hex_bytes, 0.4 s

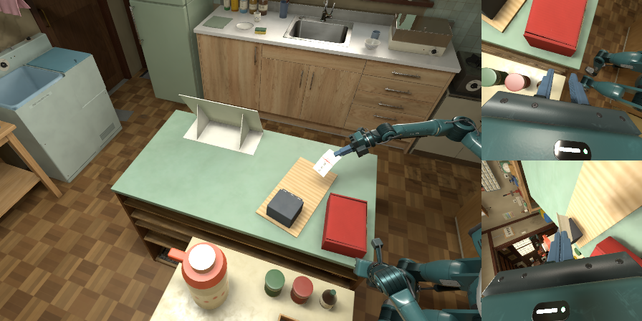R 414 880 838, -85 52 -10, 52 85 6, 0. L 409 919 370, 13 83 54, 97 1 -25, 30. Base. Camera 1945, 0 74 67, 100 1 0

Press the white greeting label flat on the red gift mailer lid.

53B8C67FC8589CB8F1FFF9657228EC70E704B36B90800800800
